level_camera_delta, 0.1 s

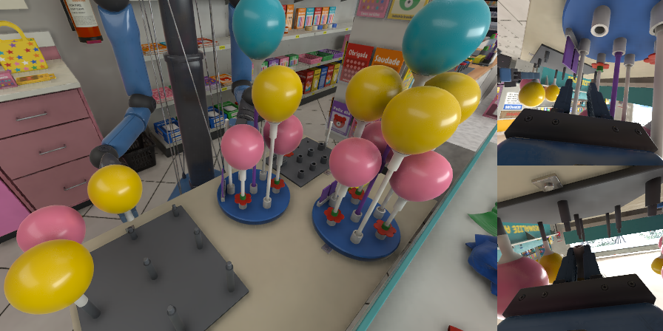R -303 457 377, 58 23 -78, 80 0 60, 17. L -39 415 573, -25 55 -80, 95 0 -30, 30. Base. Camera 1314, 1 62 79, 100 -1 0

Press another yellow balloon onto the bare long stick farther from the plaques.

R525470525499498499484 L520486538501498500500 B500500500
